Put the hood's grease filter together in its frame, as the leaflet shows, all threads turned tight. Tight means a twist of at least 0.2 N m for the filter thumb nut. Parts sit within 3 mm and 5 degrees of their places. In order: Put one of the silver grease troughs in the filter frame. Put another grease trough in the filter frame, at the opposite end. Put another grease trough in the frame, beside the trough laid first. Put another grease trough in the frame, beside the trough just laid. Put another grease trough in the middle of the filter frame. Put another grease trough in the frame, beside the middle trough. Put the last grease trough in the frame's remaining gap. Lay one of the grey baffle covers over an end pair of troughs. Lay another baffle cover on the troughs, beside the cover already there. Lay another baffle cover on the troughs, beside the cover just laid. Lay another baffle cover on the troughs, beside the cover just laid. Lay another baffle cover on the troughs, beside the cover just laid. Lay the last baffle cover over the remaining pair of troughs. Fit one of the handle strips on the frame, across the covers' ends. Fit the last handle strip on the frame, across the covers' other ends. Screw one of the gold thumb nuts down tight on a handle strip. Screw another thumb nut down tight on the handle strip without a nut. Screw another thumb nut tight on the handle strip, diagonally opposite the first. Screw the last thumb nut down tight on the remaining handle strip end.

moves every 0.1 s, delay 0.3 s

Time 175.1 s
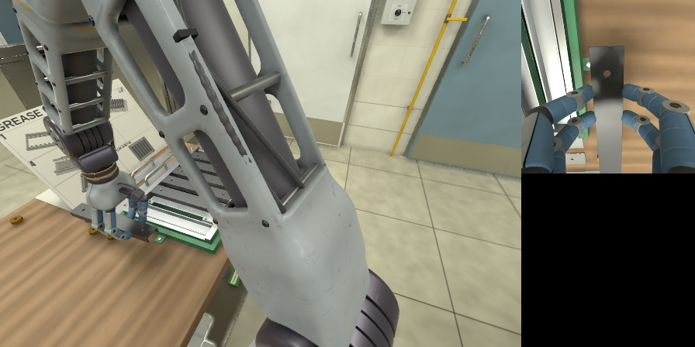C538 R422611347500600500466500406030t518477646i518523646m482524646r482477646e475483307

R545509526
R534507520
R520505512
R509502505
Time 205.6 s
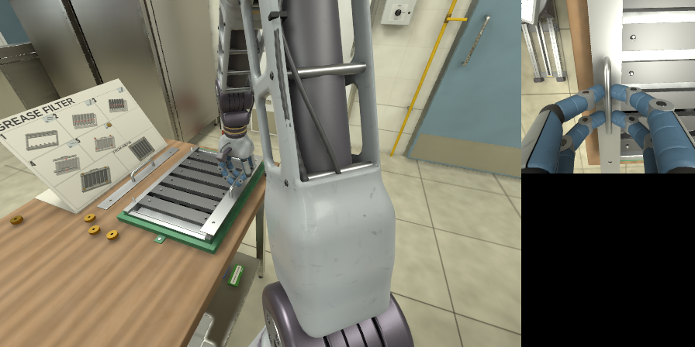C538 R483610388498600500406498535004t519490646i518510646m482510646r482490646e503481324

R500506499
R500505499
R500505500
R500503500
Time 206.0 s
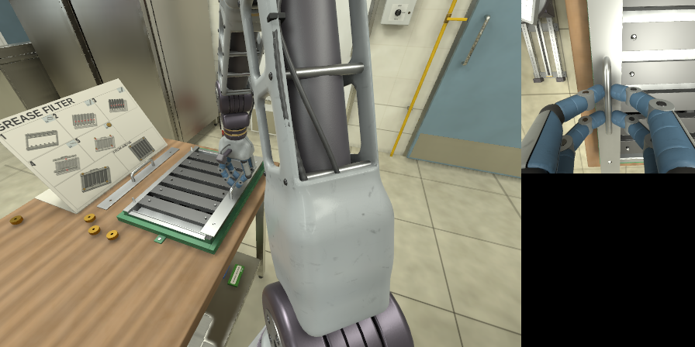C538 R483611388498600500406498535004t519490646i518510646m482510646r482490646e503482325

hold
hold
hold
R500500500t500510495i500485494m500486494r500514494
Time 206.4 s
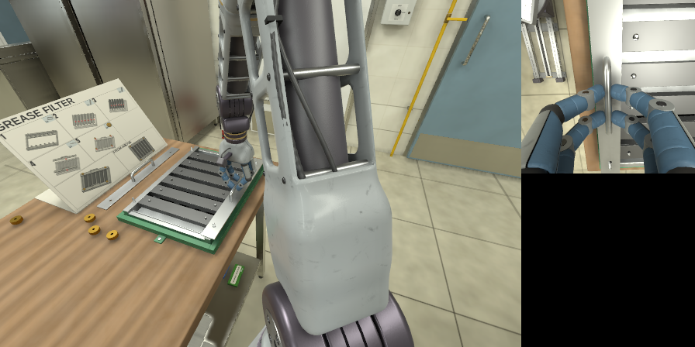C538 R483614388498600500406498535004t519490646i518510646m482510646r482490646e503482326

Rt500499500i500499500m500499500r500501500
Ri500501500m500501500r500499500
R501500500
Rt500500499i500500499m500500499r500500499
Rt500499499i500500499m500500499r500499499
Rt500495500i500504499m500504499r500495500
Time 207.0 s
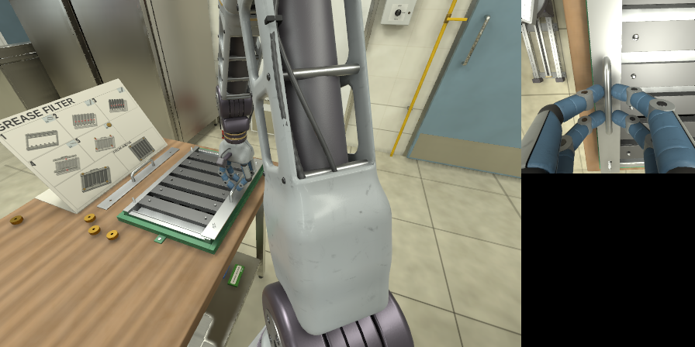C538 R483614388498600500406498535008t519488646i518512647m482512647r482488647e502482326

Rt500493501i500507500m500507500r500493500
Rt500495501i500507500
Ri500504501m500504501
hold
Rt500499500
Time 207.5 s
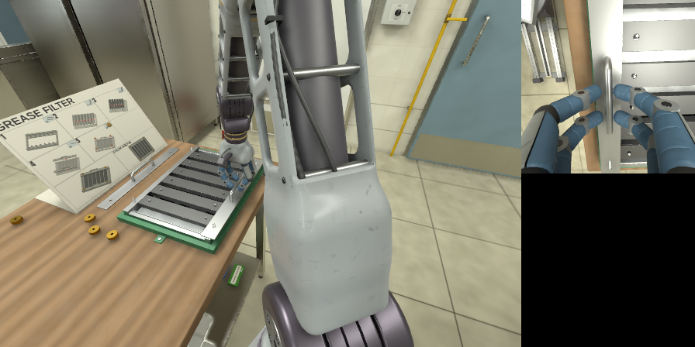C538 R483614388498600500406498535015t519484646i518515646m482516646r482485646e503482326

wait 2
R499496500
R499488500
R492480501
R481475503
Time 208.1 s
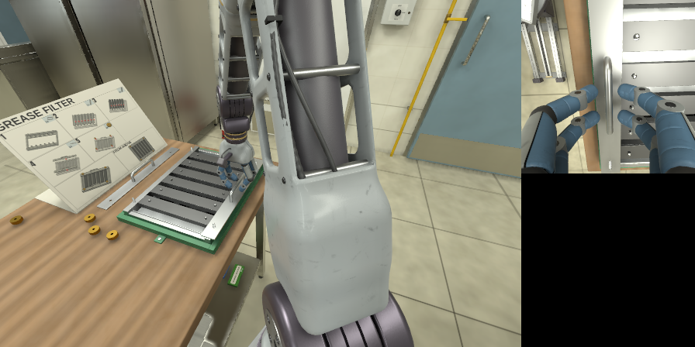C538 R483614388498600500406498535022t519481646i518520647m482520647r482481646e503482326

R465479505
R451488507
R441497508
R438500508
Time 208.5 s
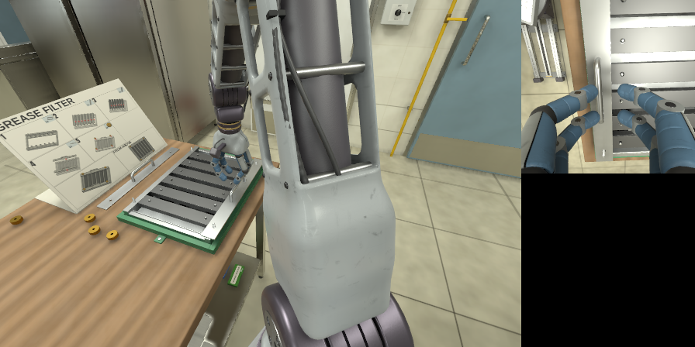C538 R478606389498600501406498535022t519481646i518520647m482520647r482481646e502481322

R438500508
R438501509500500500500
R438501509
R439501509
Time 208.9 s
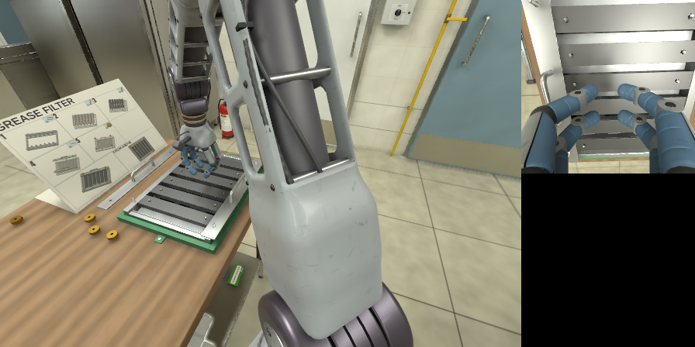C538 R454604392499600500406499535022t519481646i518520647m482520647r482481646e493484325

R439500508
R439500508500500500500
R438501508
R438502509
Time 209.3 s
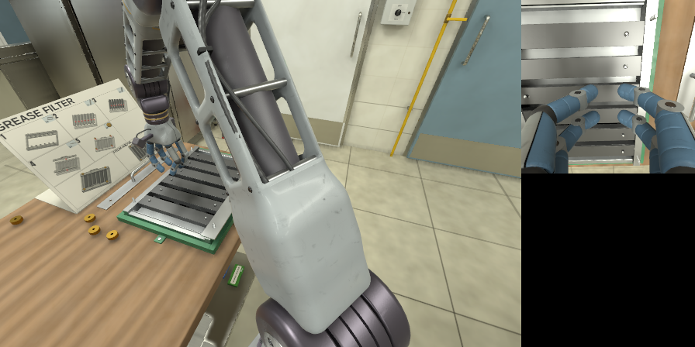C538 R429604396499600500406499535022t519481646i518520647m482520647r482481646e479492330

R441504508
R445505507
R454505506
R466504505
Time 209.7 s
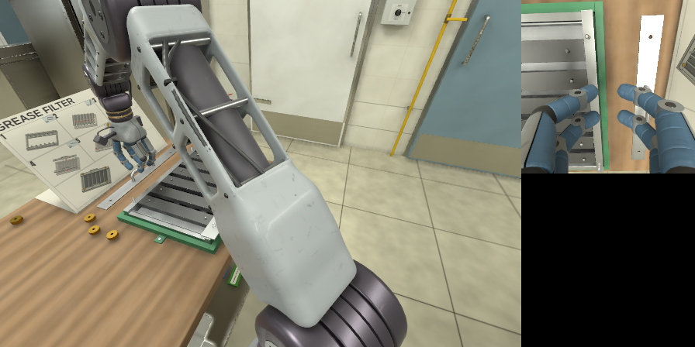C538 R404604399500600500406500535022t519481646i518520647m482520647r482481646e465504335

R480502503500499500500
R491501501
hold
hold
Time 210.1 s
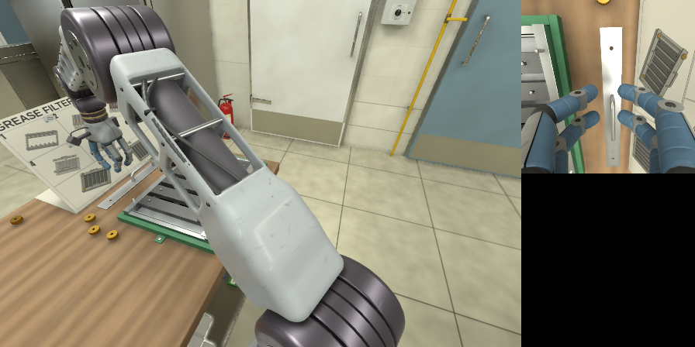C538 R387606401500600500406500535022t519481646i518520647m482520647r482481646e454517338

hold
R503503508
R506506516
R510512526
R512514532
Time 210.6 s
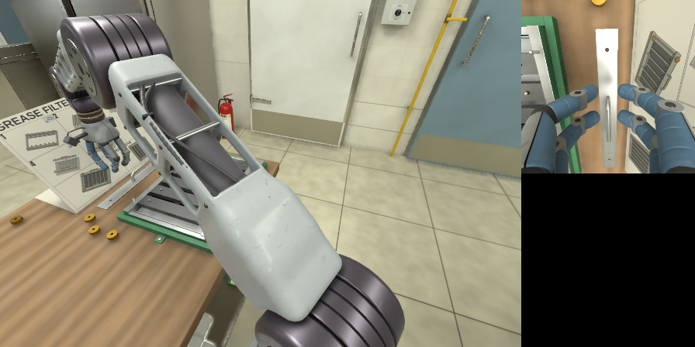C538 R386606402500600500406500535022t519481646i518520647m482520647r482481646e452519339

R514519537
R514520536
R510521526
R505521515t500501500i500498500m500498500r500501500
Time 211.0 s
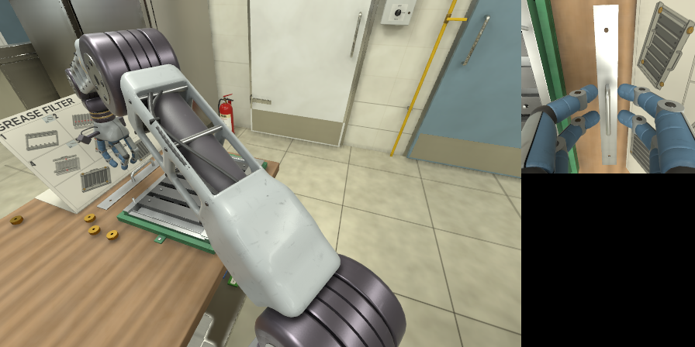C538 R390610411500600500406500535022t519481646i518520647m482520647r482481646e453526344

R502518506t500504501i500495500m500495500r500504501
R501515502i500495500m500495500
R500508500t500505500i500495500m500495500r500505500
R499505500t500506500i500494500m500495500r500506500
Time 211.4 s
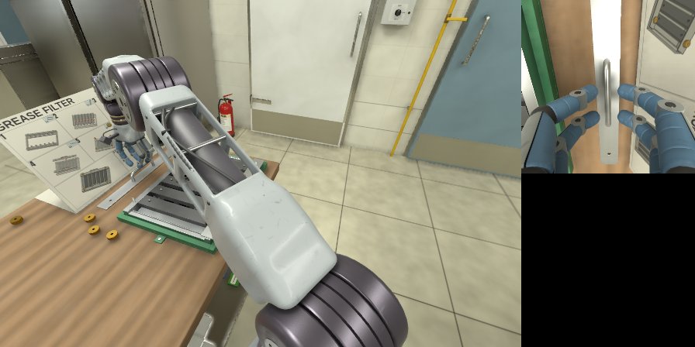C538 R394618422500600500406500535022t519481646i518519647m482519647r482481646e453536352

Rt500506500i500495500m500495500r500506500
Rt500501500i500494500m500495500r500503500
Ri500499500m500495500r500500499
Rt500506497i500493497m500494497r500508497
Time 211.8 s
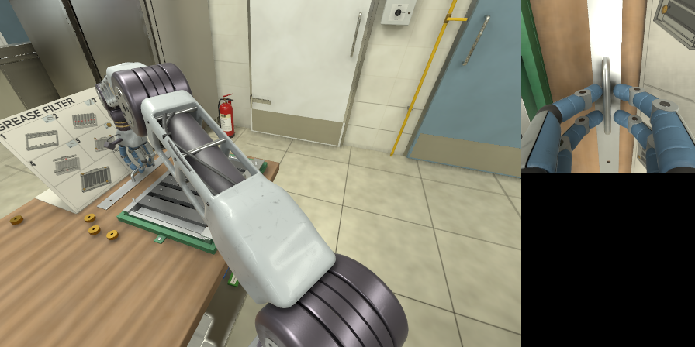C538 R394622422500600500406500535011t519487647i518513647m482514647r482486647e453538352

R500501500500501500500t500515494i500483491m500484492r500520491
Rt500522490i500473485m500475485r500529485
Rt500522489i500472484m500473484r500530483
R500496500m500472484r500529484
R500489500i500472484
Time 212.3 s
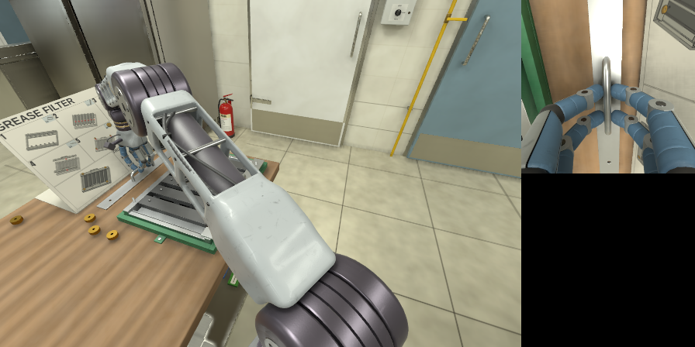C538 R394622422500600500406500535005t519489647i518510647m482510646r482489647e453538352

R500477500
R500466499
R505460490500499501500
R512462473
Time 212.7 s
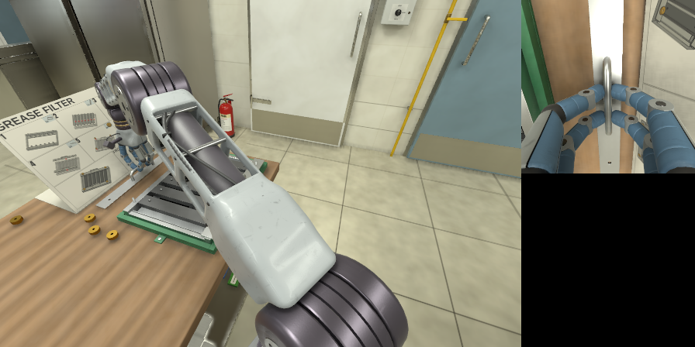C538 R394620422500600500407500536004t519490646i518510646m482510646r482490646e453537352

R519471459500498500500
R521485453
R520495458500498499500
R515498468
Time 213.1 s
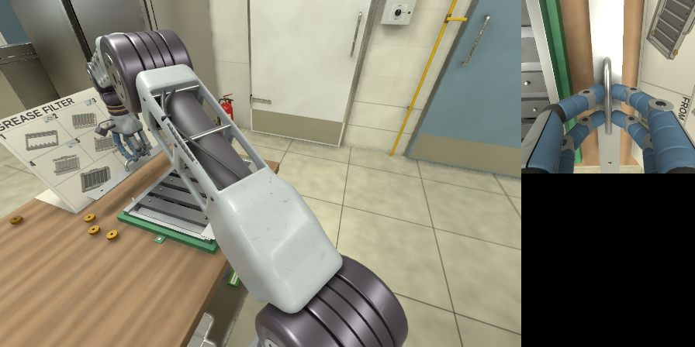C538 R397606415499600500406499535004t519490646i518510646m482510646r482490646e456525348

R509498480
R504498491499500500500
hold
hold
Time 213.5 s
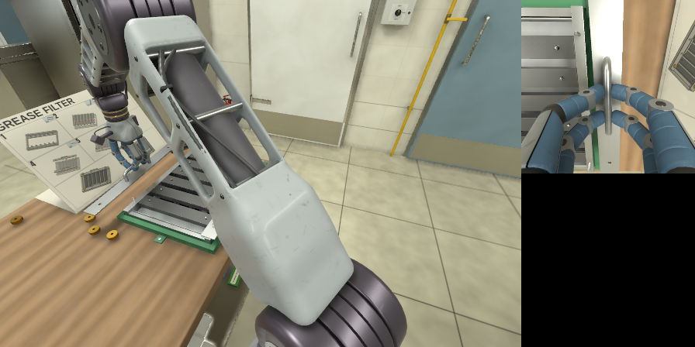C538 R404604400500600501405500532004t519490646i518510646m482510646r482490646e463507336

hold
hold
R506498506500501501500
R513498511500502502500
R520498517
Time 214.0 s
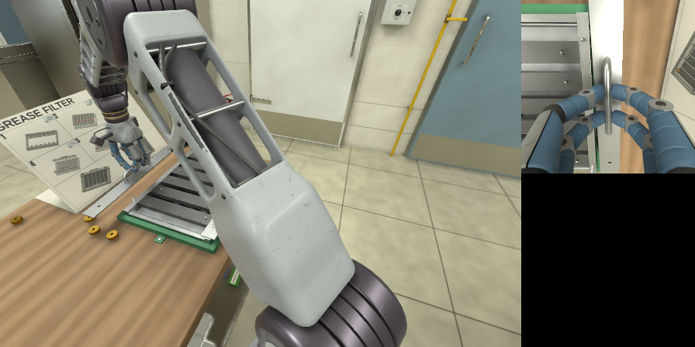C538 R405604399500600500405500532004t519490646i518510646m482510646r482490646e463505335

R522499519
R523501521
R522502519
R518503515
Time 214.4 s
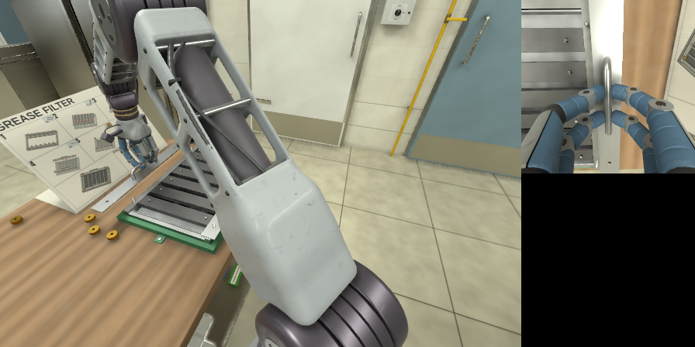C538 R410604403498600500406498534004t519490646i518510646m482510646r482490646e466504337

R514503511
R509503508
R505503505
R502503502
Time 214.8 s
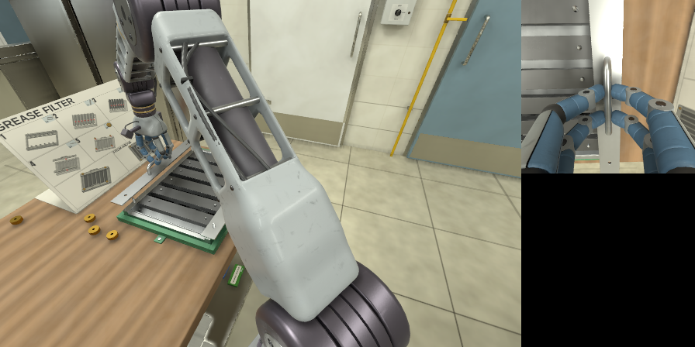C538 R418606410498600500406498534004t519490646i518510646m482510646r482490646e470505341

R501503500
R501503500
R500503500
R500503500
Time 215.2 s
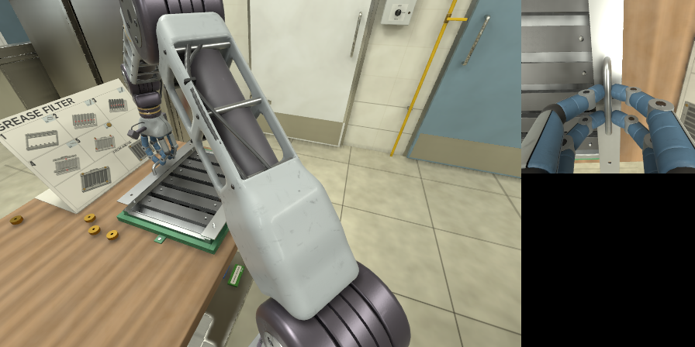C538 R420608412498600500406498534004t519490646i518510646m482510646r482490646e471506342

R500502500
R500501500
hold
hold
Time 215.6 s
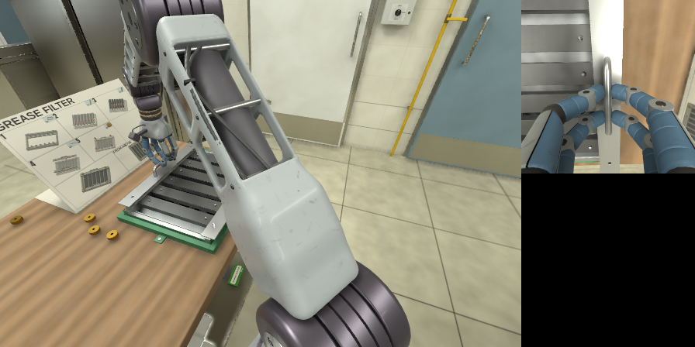C538 R420609412498600500406498534004t519490646i518510646m482510646r482490646e471507343

hold
R500502500
R501504500
R501507500
R501507500
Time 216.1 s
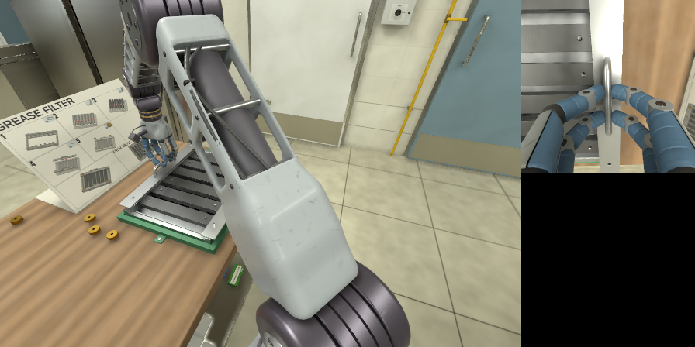C538 R420610412498600500406498534004t519490646i518510646m482510646r482490646e470507343

R500507500
R501507501i500471483m500472484r500527485
hold
R501507501
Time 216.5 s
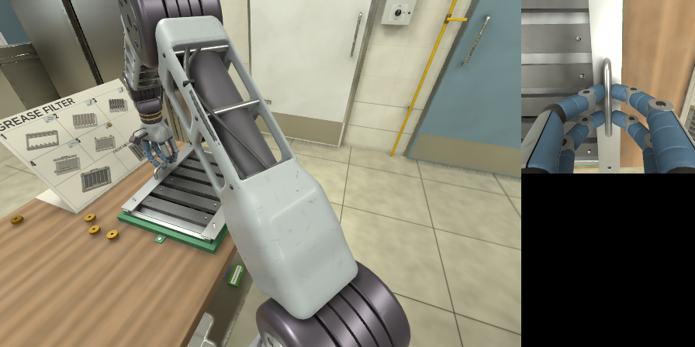C538 R420611412498600501406498534004t519490646i518510646m482510646r482490646e470507343

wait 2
R501504501499502500500
R501501501
R502500500
R502501500500501500500
hold
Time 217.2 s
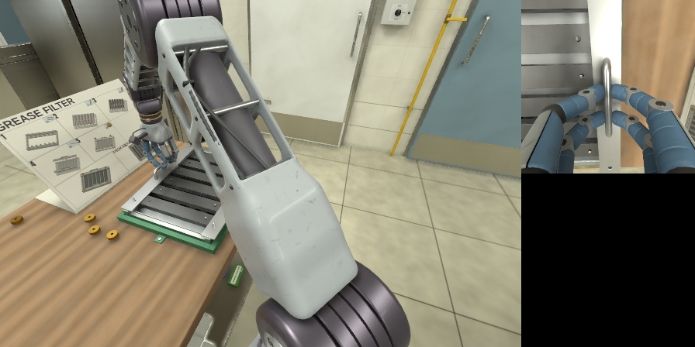C538 R420611412498600500406498535004t519490646i518510646m482510646r482490646e470507343

hold
hold
R500499500
R500501500
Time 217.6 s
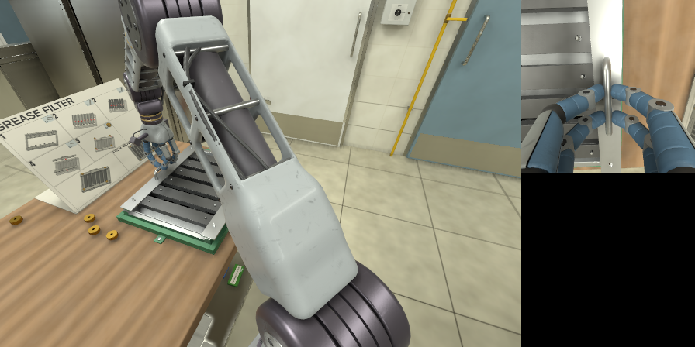C538 R420612412499600501407498536004t519490646i518510646m482510646r482490646e470507343

R500502500
R500501500
R500501500
hold
hold
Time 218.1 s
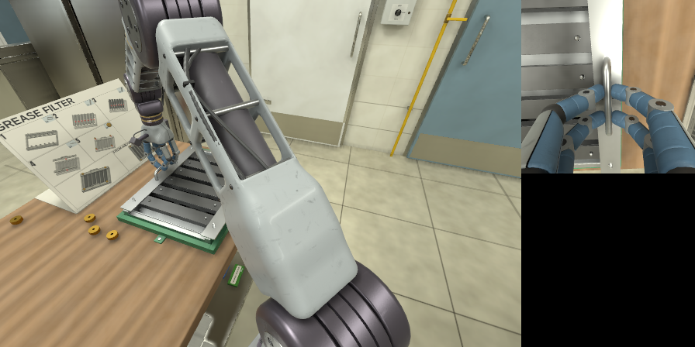C538 R420613412498600500407498536004t519490646i518510646m482510646r482490646e470508343

hold
R500500500t500516492i500477488m500478488r500521490
Rt500505498i500492497m500492497r500507497
Rt500499500i500501500m500501500r500499500
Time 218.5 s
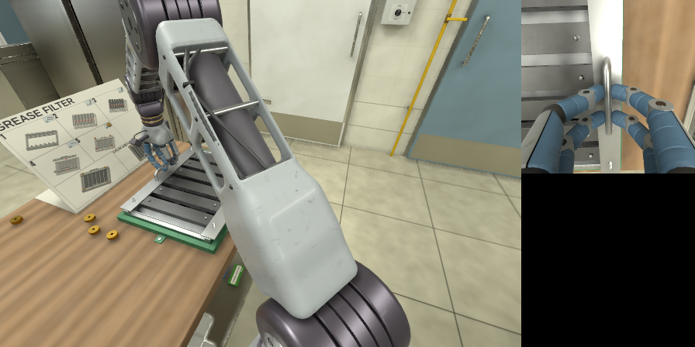C538 R420614412498600500407498536004t519490646i518510646m482510646r482490646e470508344

hold
R500500500t500499500
Ri500500499m500500499r500500499
Rt500497499i500502499m500502499r500497499
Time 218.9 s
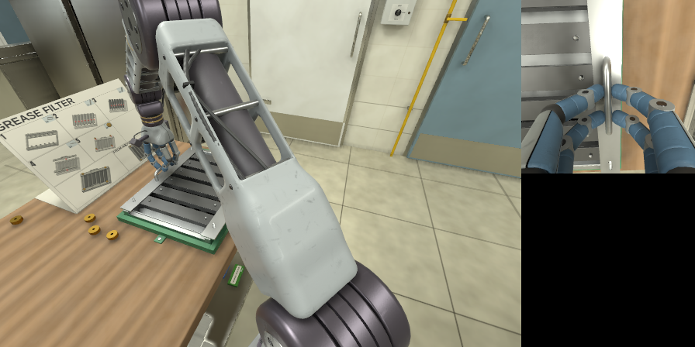C538 R420614412498600500407498536007t519489647i518512647m482512647r482488647e470508344

Rt500493500i500507500m500507500r500493500
Rt500493500i500508500m500507500r500492500
Rt500496500i500505500m500505500r500495500
Ri500502500m500502500r500498500
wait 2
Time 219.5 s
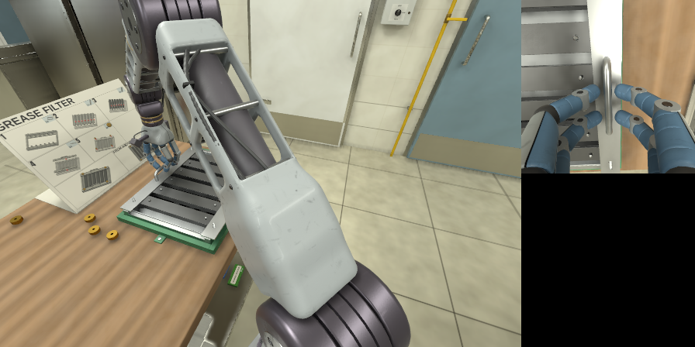C538 R420614412498600500407498536019t519482647i518517646m482517646r482483646e470508344

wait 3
R500499500
R500491500
R498482497500497500500t500497500i500502500m500502500r500498500
R494475486500487500500t500494500i500505500m500505500r500495500
R489475473500476500500t500495500
R484483460500466500500
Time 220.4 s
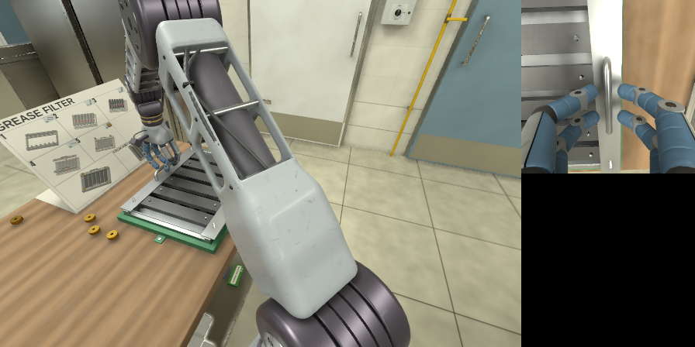C538 R420613412499600500407499536022t519481646i518519646m482519646r482481646e470508343

R481493453500460500500
R479499450500457499500
R479500450500456499500
R479501450500456500500
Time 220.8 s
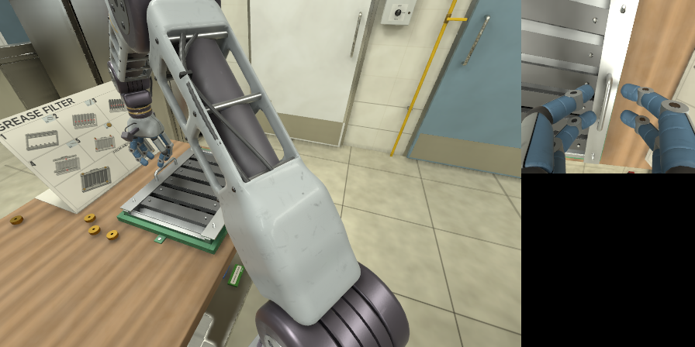C538 R416603403498600500400498507032t519476646i518524646m482524646r482476646e470501336

R480502450500457500500
R479507450500457500500
R479514450500457500500
R481521452500459500500
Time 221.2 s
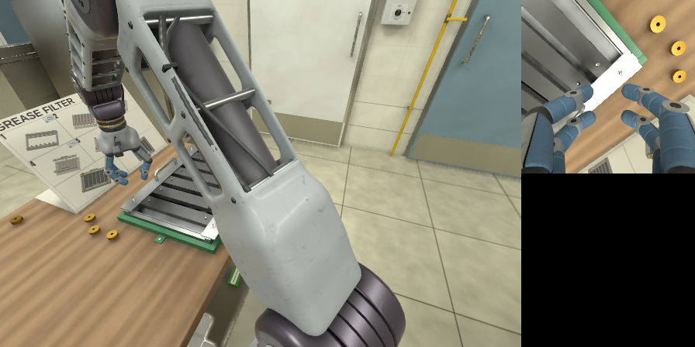C538 R408603382499600500414500449032t519476646i518524646m482524646r482476646e467495325

R483524457500462500500
R487522466500470500500
R491516476500479500500
R495508488499489500500
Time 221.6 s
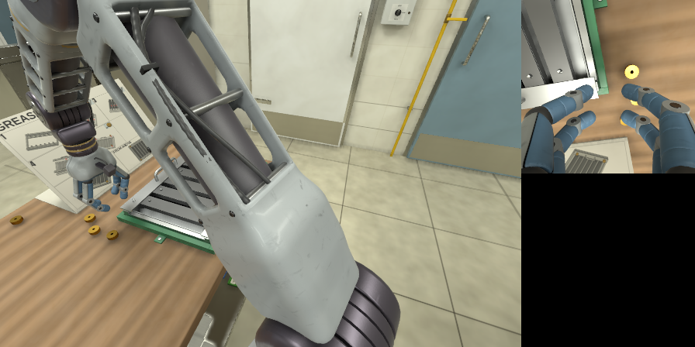C538 R399608362500600500458500409032t519476646i518524646m482524646r482476646e463494316

hold
hold
R500500500
hold
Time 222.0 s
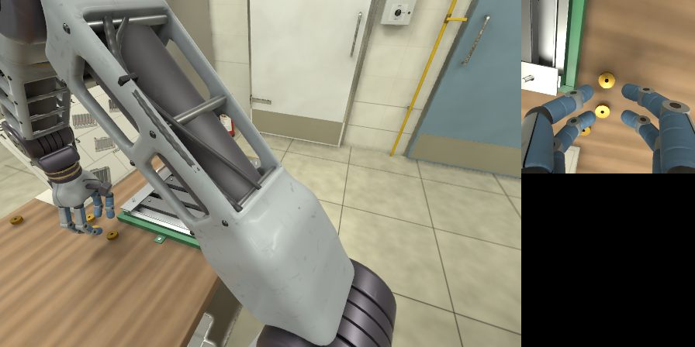C538 R395615352500600500490500401032t519476646i518524646m482524646r482476646e458495313

R500504501
R500512502
R500520502
R501524502
R501523501t500503500i500497500m500498500r500502500
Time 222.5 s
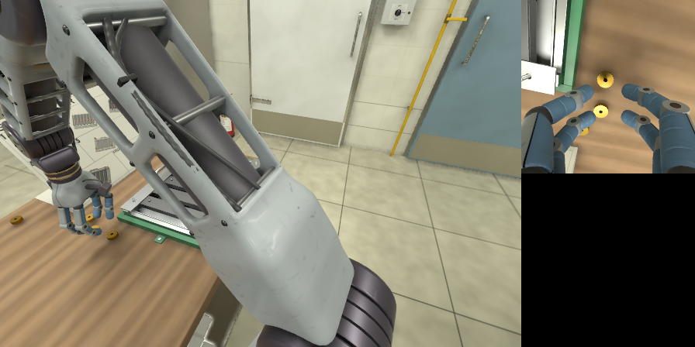C538 R395616352500600500490500401032t519476646i518524646m482524646r482476646e458495313

R500518501t500505500i500495500m500496500r500504500
R500513500
Rt500504500i500496500m500496500r500504500
Rt500501500i500499500m500499500r500501500
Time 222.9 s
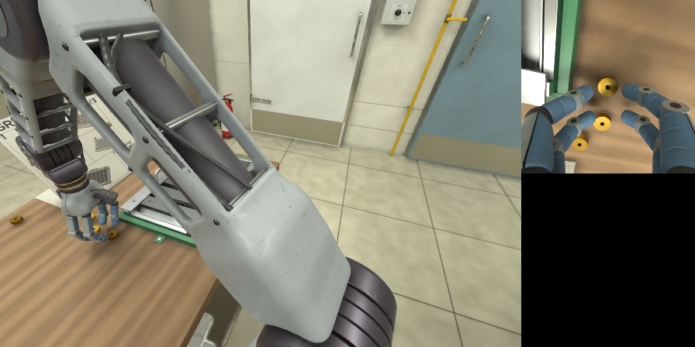C538 R395624353500600499490500401032t519476646i518524646m482524646r482476646e454499316

R500501500t500513495i500480492m500481493r500519493
Rt500525487i500464480m500465481r500535481
Rt500530484i500459475m500462477r500538477
Rt500525487i500464480m500480488r500520488
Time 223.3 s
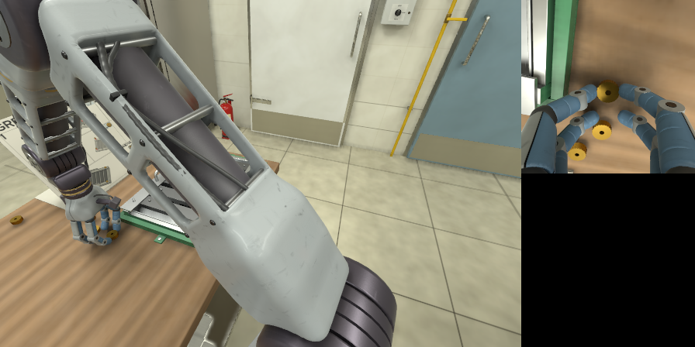C538 R395628353500600500490500401023t519481647i518520647m482520646r482480646e453501317

R500499500t500521491i500469485m500485493r500515493
R500493500t500519492i500473488m500488495r500512495
R500486500t500517494i500475490m500490497r500510497
R500476500t500515494i500477491m500493497r500508497
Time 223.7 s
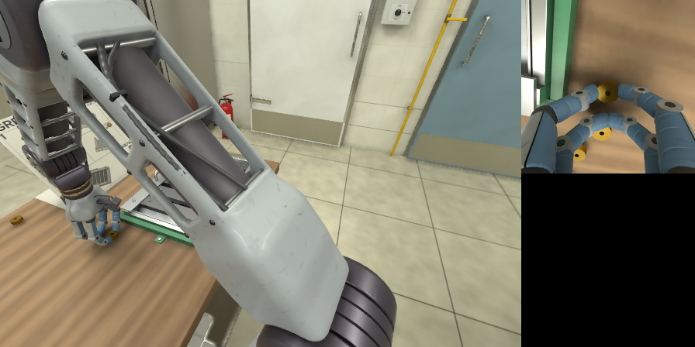C538 R395628353500600500490500401018t519483645i518518645m482505640r482495640e453501317

R500468501501499500500t500513496i500480493m500495498r500505498
R501459506500494500500t500510497i500485495m500499500r500501500
R503457514500486500500t500507498i500489496m500503501r500497501
R506471526500476500500t500506498i500491498m500505502r500495502
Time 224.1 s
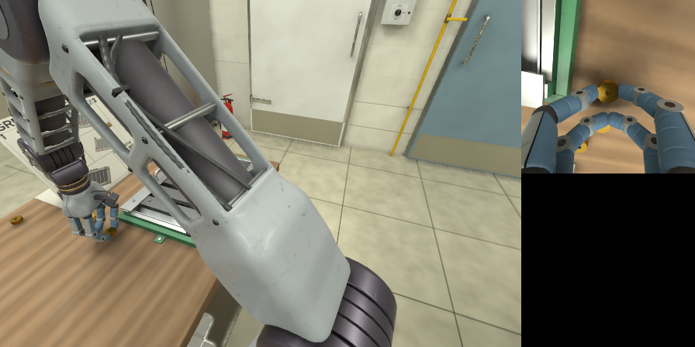C538 R395623353500600500490500401019t519483646i518518646m482506642r482494642e455499315

R508491534500468500500t500505498i500494498m500506502r500494502
R508506536500466500500t500504499i500495499m500506502r500493502
R508509532500469500500t500503499i500495499m500506502r500494502
R506510524500476500500t500502499i500496499
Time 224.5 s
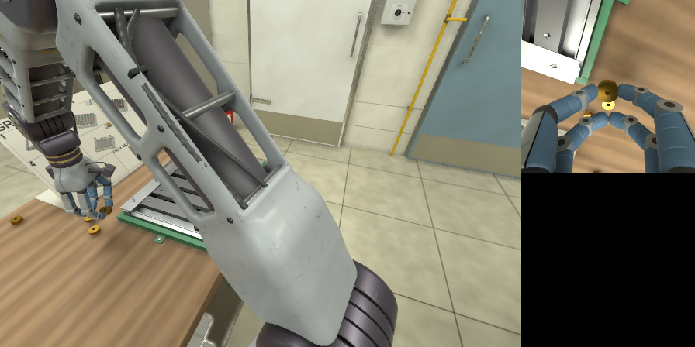C538 R396608358500600500508500400020t519482647i518518646m482508643r482492643e461493314

R504508518500483500500m500504501r500497501
R502505509501491500500
Rt500505498i500493497m500498499r500502499
Rt500508497i500488495m500492497r500507497
